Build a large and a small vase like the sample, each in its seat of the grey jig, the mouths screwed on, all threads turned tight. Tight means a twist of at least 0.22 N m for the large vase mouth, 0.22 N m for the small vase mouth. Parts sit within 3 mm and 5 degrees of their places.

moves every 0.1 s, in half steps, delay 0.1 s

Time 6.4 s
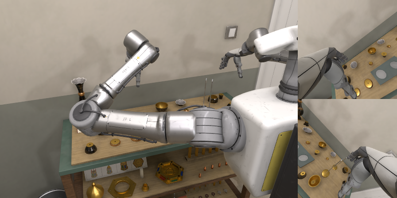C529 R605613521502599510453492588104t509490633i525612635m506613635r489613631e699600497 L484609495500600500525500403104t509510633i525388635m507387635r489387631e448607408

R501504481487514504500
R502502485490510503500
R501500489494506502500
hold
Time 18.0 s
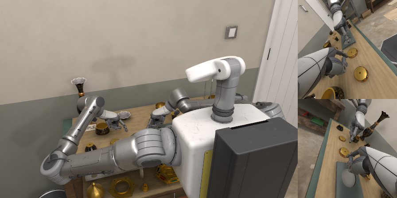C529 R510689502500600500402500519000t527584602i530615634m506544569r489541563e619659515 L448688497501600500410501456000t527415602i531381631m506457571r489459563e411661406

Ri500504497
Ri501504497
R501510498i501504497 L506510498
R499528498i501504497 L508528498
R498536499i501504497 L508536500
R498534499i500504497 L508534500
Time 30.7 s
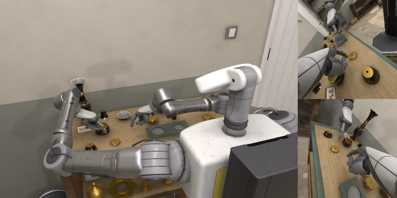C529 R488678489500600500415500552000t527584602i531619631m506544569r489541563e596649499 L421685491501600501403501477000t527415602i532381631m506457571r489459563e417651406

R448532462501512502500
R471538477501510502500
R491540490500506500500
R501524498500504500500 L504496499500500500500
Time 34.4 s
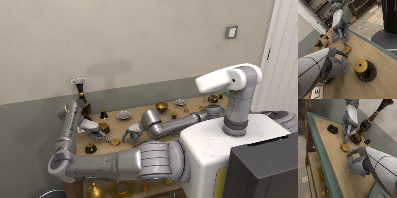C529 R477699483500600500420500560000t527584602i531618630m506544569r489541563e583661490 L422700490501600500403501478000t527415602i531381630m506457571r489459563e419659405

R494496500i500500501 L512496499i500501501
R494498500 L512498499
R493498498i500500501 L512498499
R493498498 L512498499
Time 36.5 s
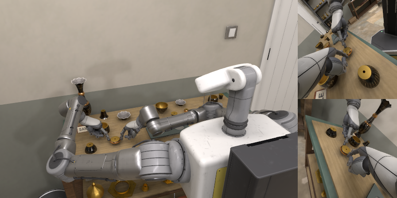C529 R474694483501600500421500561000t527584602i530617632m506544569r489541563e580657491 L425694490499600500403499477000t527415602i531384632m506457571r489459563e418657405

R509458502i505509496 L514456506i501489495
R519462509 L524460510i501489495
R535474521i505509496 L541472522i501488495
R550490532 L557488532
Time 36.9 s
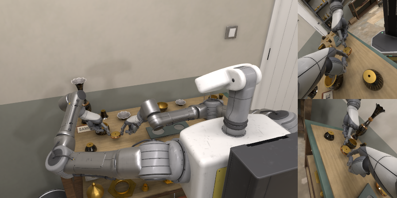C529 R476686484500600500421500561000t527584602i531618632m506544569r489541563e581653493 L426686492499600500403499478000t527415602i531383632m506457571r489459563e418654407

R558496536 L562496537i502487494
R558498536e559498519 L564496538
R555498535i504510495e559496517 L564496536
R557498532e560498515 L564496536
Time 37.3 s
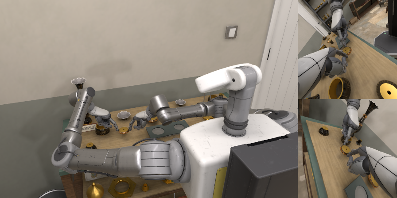C529 R489685493500600500421500561000t527584602i531617632m506544569r489541563e597653498 L439686500499600500403499478000t527415602i531382631m506457571r489459563e422656415

R557498534500498500500i505510495 L564496536
R558498536 L564496536i502487495
R558496536 L564494538
R558496536 L566496538i502488494
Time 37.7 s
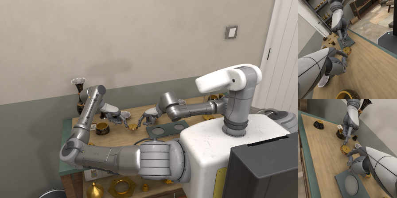C529 R500685500500600500421500561000t527584602i531618631m506544569r489541563e607653500 L450685507499600500403499477000t527415602i531382631m506457571r489459563e425657421

R557498534i504509496 L566496536i502486493
R557498534 L564496536
R555496535 L564494536i502486493
R555498535 L566496536
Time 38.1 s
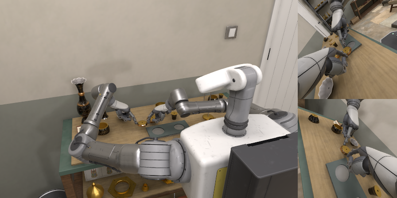C529 R513685508500600500421500561000t527584602i531617631m506544569r489541563e620653500 L462685515499600500403499477000t527415602i531380632m506457571r489459563e431658430

R555498535i505509497e557490497 L566496536i503488493
R557498534e559486496 L566496536i503486492
R557498534i505511496 L566496536i503488493e537492544
R556498537i505512495 L564496536i502489494
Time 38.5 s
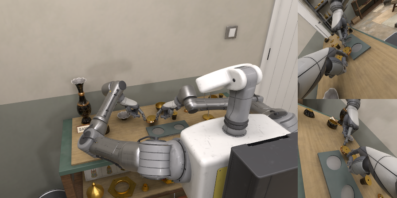C529 R525685516500600500421500561000t527584602i531616632m506544569r489541563e633651499 L475685523499600499403499477000t527415602i531380631m506457571r489459563e438658438

R555496535 L564496536
R555496535i505512494 L566496536i502490495
R555498535 L566496536i502488495
R555496535 L564494536
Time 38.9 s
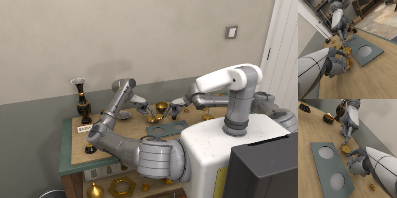C529 R538685524501600500421500561000t527584602i531618632m506544569r489541563e645648497 L487686531499600499403499477000t527415602i531381630m506457571r489459563e446656446

R555496535i505512494 L563496534i503488495
R551498534 L561496535
R548498530i505512493 L559496532i502489495
R543496528 L556496528
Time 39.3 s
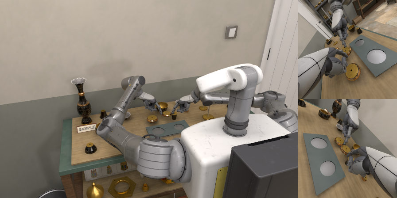C529 R550685532500600500421500561000t527584602i531620631m506544569r489541563e656646494 L499685539499600499403499477000t527415602i532382631m506457571r489459563e456654454

R537496523 L548496524
R530498519i505509495 L541498520
R520506513 L531506514
R510516506i505508496 L521514507
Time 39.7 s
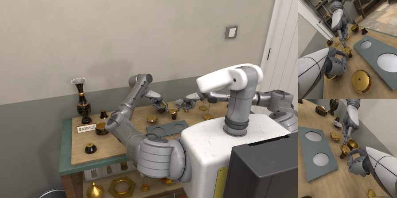C529 R559685538500600500421500561000t527584602i531621630m506544569r489541563e662643491 L508686545499600499403499477000t527415602i531382631m506457571r489459563e464652460

R502516501i505508496 L511516501
R498512499 L506512500i502488495
Ri504507497
Ri504509496 Li501488495
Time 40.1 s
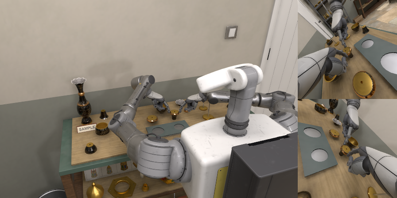C529 R561688539500600500421500561000t527584602i531619630m506544569r489541563e663645490 L511689546500600500403500477000t527415602i532381631m506457571r489459563e467652460

Ri504508497
Ri504507497 Li501488494
Li501487493
R497502497i504508497 L503500497
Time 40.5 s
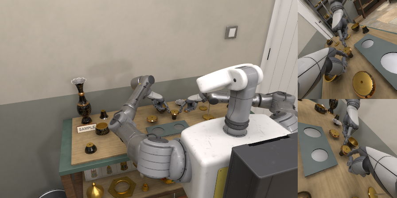C529 R561688539500600500421500561000t527584602i531618631m506544569r489541563e664645490 L510689546500600500403500477000t527415602i531381631m506457571r489459563e467653460

R499502496 L501500498i501488494
R501500498 L501500498i501490495
R501500498i503508496 L501500498
Ri503508496 L499500498
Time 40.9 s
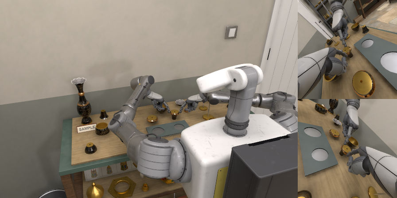C529 R562689539500600500421500561000t527584602i532619631m506544569r489541563e664645489 L510689546500600500403500477000t527415602i531379630m506457571r489459563e467653460

R501500498 L499498496i502491496
Ri502506497 L499498496
R501498498 L497498497i502493497
R503498497i501504498 L495498497i502495498
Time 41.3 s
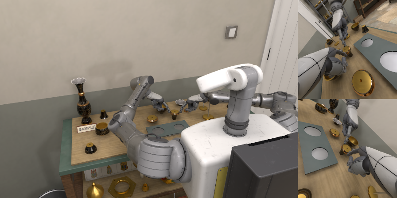C529 R563689539500600500421500561000t527584602i532621630m506544569r489541563e665645489 L509689546500600500403500477000t527415602i531375628m506457571r489459563e466653460

R505498496i501503499 L493496498
hold
Li500501500
Ri499499501 Li500504502
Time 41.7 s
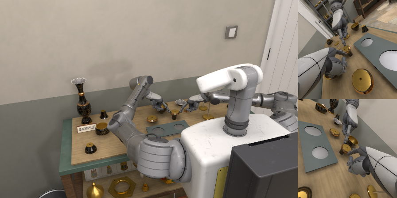C529 R564689539500600500420500561000t527584602i533624629m506544569r489541563e665645489 L508689546500600500403500478000t527415602i533371627m506457571r489459563e466653460

R499498498i499496502 Li499506503
Ri498495502 Li499508503
hold
R499498496i499498500 L497498497i499504501
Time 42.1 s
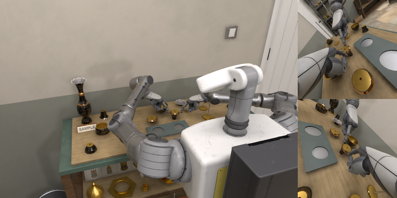C529 R564689539500600500420500560000t527584602i532620631m506544569r489541563e665645489 L508689546500600500403500478000t527415602i532379630m506457571r489459563e466653460

R496498495i500499500 L496500495
hold
L497498497
hold
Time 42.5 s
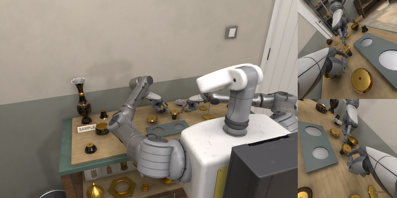C529 R563689539500600500420500560000t527584602i531619631m506544569r489541563e665645489 L508690546500600500403500478000t527415602i531382631m506457571r489459563e465653460

hold
R510476497e508482500 L495476497
R520454499e513464501 L489452497
R529434498 L484430496
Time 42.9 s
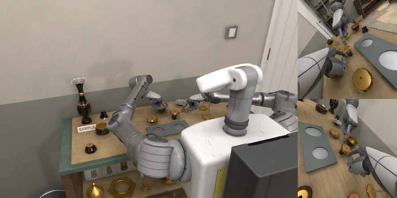C529 R565685539500600500420500560000t527584602i531619631m506544569r489541563e667641489 L507685546500600500403500477000t527415602i531382631m506457571r489459563e464650460

R528426496 L482420495
R509410493500502500500 L478406494
R487402489500506500500 L473400493
R471396485500506500500 L472396489
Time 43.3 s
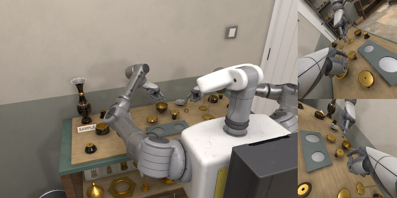C529 R568666538500600501422499562000t527584602i531619631m506544569r489541563e669631489 L502665546500600500403500478000t527415602i531382631m506457571r489459563e462640461

R467394484499506498500 L472394487
R473392487 L473392487e495428505
R484390488 L472392487
R494388493498496501500 L473394487
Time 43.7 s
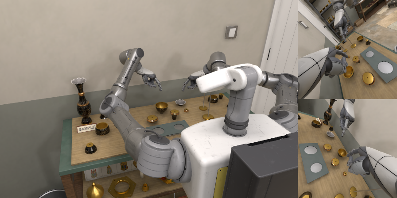C529 R563647535500600501423500564000t527584602i531619631m506544569r489541563e664622492 L497645544500600501403500477000t527415602i531382631m506457571r489459563e460630462

R501390502498494501500 L475396486
R502402508500494500500e477448506 L478406487
R503418512e482454503 L480420489
R503436512500498500500e479470506 L483440492
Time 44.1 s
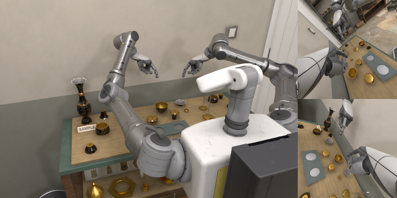C529 R563624536500600500421500561000t527584602i531619631m506544569r489541563e660610494 L492624542500600500403500478000t527415602i531382631m506457571r489459563e460615462

R503456510500498500500e485482504 L488458493
R500478506e490490503 L495478495
R500492500e491500505
L501498496
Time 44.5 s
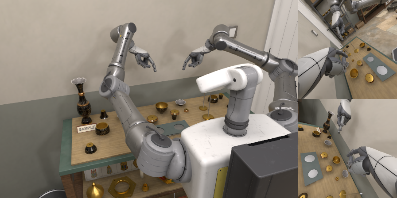C529 R563617539500600500420500560000t527584602i531619631m506544569r489541563e658604494 L490617541500600500403500478000t527415602i531382631m506457571r489459563e462607462

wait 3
L499500496
hold
hold
R499498498
hold
hold
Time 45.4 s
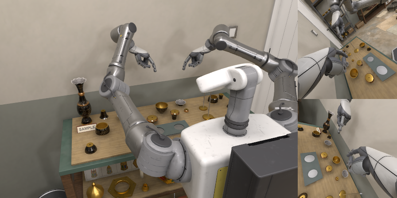C529 R563617539500600500420500560000t527584602i531619631m506544569r489541563e658605494 L490617541500600500403500478000t527415602i531382631m506457571r489459563e462607462

B503500500
B512500500
B523501500
B532501500
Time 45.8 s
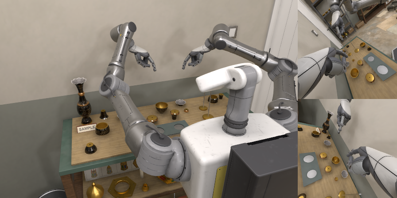C529 R563616541500600501420500560000t527584602i531619631m506544569r489541563e657605496 L489616543500600501403500478000t527415602i531382631m506457571r489459563e462607465

B534501500
B530501500
B519501500
L503490482
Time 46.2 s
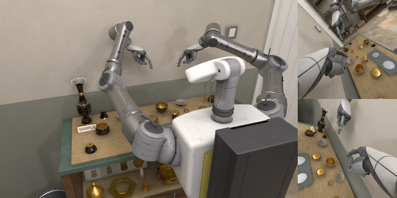C529 R558618556500600499420501560000t527584602i531619631m506544569r489541563e653605509 L484618559500600499403500478000t527415602i531382631m506457571r489459563e458607477

hold
hold
hold
hold
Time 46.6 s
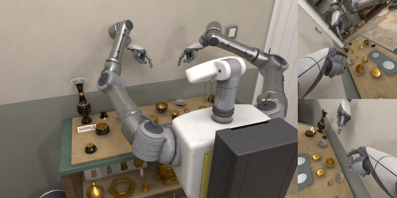C529 R558616554500600500420500560000t527584602i531619631m506544569r489541563e653604510 L485616557500600500403500478000t527415602i531382631m506457571r489459563e456607479

hold
hold
hold
hold
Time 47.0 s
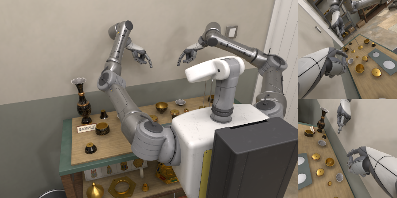C529 R558617555500600500420500560000t527584602i531619631m506544569r489541563e652605511 L484617558500600500403500478000t527415602i531382631m506457571r489459563e456607479

hold
Rt500499501
Rt498490510i497499501m500500501
Rt491464529i491497502m500501504r500500502
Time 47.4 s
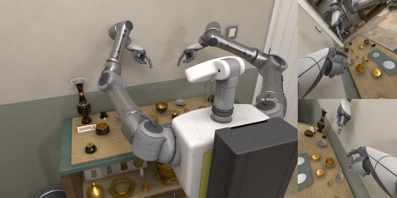C529 R558617555500600500420500560000t527583604i531618631m506544570r489541563e652605511 L484617558500600500403500478000t527415602i531382631m506457571r489459563e457607479

Rt486434534i488495503m501502508r500501505
Rt485420520i489495502r500502507
Rt490438502m501502506r500502506
Ri497498501m500502504
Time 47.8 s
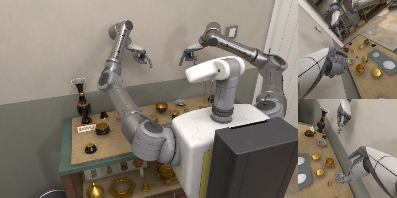C529 R558617555500600500420500560052t512511638i518614634m507545577r489542569e652605510 L484617557500600500403500478000t527415602i531382631m506457571r489459563e456607479

hold
hold
R502486493495502505500t501504501i500498501
R504474493491504513500t501508501i500496501
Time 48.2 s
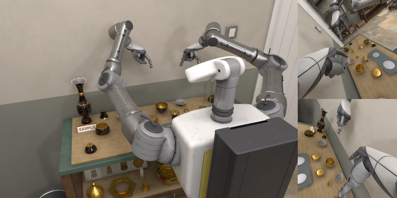C529 R558617555500600499420500560073t509490633i516611635m507547580r489543571e652605510 L484617558500600500403500478000t527415602i531382631m506457571r489459563e456607479

R508462492484506519500t502511501i500493501
R510454491480508524500t502511500i500490500
R511450489478508527500t502509500i500490500
R515450488478508527500t502509496i500490498
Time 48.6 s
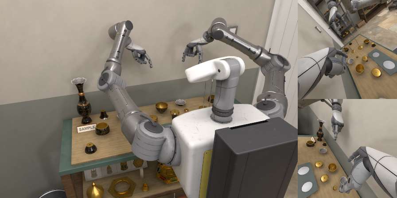C529 R559608553484598488424496565054t511503634i516601636m507547580r489543571e655604509 L484617557500600500403500478000t527415602i531382631m506457571r489459563e456607479

R523452487476508527500t502509493i500490495
R530460488477508529500t503510490i500490491
R541486491477508529500t502510492i500490490
R548514493476508527500t502510495i500491493
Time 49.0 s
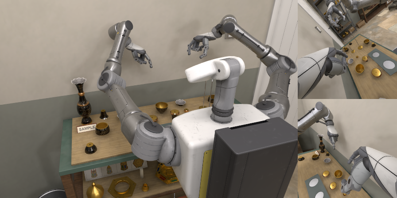C529 R564599550463589474429491570035t514516626i517586628m507547580r489543571e661605506 L484617557500600500403500478000t527415602i531382631m506457571r489459563e456607479

R549536497476508527500t502508498i501491497
R546546502476508527500i501490499
R542550503476508527500i501495500
R540550503476508527500t500502500i500495500e544544463
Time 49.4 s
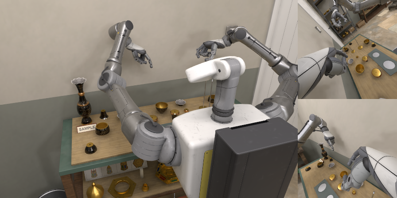C529 R575608550442571461437490577019t515525622i518574623m507547580r489543571e677617496 L485617558500600500403500478000t527415602i531382631m506457571r489459563e457607479

R538552504478508527500t500503500i500497500e541542462 Le509500504
R540554503478508527500t501504500
R543556505476508527500t500502499i500498499
R543558505476508527500t501508498i502491497m500500498r500500498
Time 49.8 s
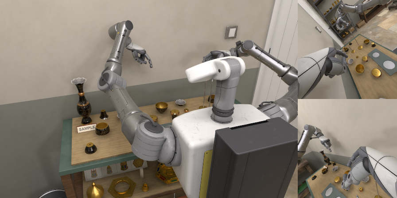C529 R582617551428553456443491582015t516528622i518571624m507547580r489543571e684623489 L485617557500600500403500478000t527415602i531382631m506457571r489459563e457608479

R543558505476508527500t500501500i500499500m499500500r501500500
R543558505476508527500t500506499i500496499m500500499r500500499
R547558504477508529500t500498501i499504502m500500501r500500501
R549558503478506527500
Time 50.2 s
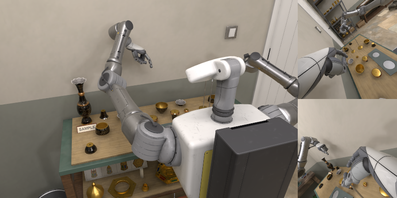C529 R591629553416529454450494587008t517533621i518567622m507547579r489543570e689635481 L485617558500600500403500478000t527415602i531382631m506457571r489459563e457608479

R548554501478506525500e495594474
R541548499482506524500e487602475
R516534489484504519500i500501500e488574478
R491516482489502513500
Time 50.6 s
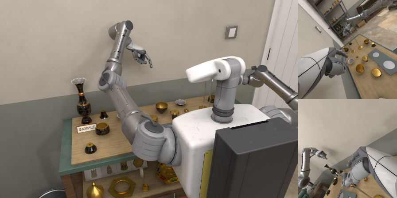C529 R601640553410506456456499590012t516531622i518570624m507547580r489543571e690653473 L485617558500600500403500478000t527415602i531382631m506457571r489459563e457608479

R486504485
hold
R499498496500500500500
hold
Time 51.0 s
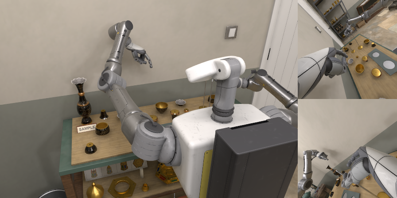C529 R599641551410500456456500590012t516530622i518571624m507547580r489543571e690658471 L484617557500600500403500478000t527415602i531382631m506457571r489459563e457608479

hold
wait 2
R498498499
R495498497
hold
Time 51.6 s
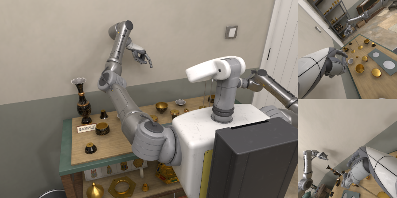C529 R599641551410500457457500590012t516530622i518571624m507547580r489543571e690658470 L485617558500600500403500478000t527415602i531382631m506457571r489459563e457608479

hold
R499496498
hold
R492498494
R477498486
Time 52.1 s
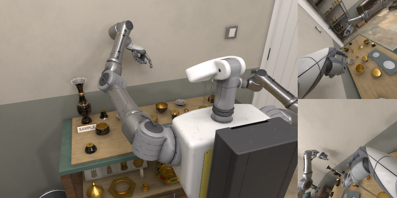C529 R599641551410500457457500590012t516530622i518571624m507547580r489543571e690658471 L485617558500600500403500478000t527415602i531382631m506457571r489459563e457608479

R467498480
R463496479
R468498482
R477498486
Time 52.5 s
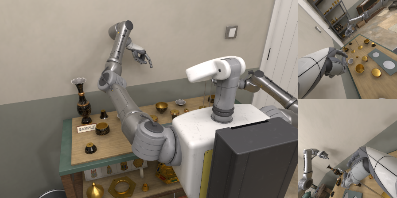C529 R593641548410500456456500590012t516530622i518571624m507547580r489543571e690658470 L485617557500600500403500478000t527415602i531382631m506457571r489459563e457608479

R485498490t500504500i500496500
R492498494t501505500i500495500
Rt501505500i501495500
Rt501505500i501494500
